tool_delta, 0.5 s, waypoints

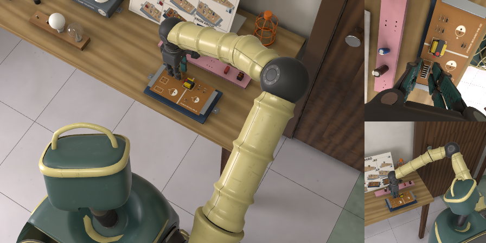R -90 1490 881, 0 100 -1, -52 -1 -86, 27. Camera 2360, -4 91 42, 100 5 0

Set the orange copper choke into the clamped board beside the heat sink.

R501500487500500502520
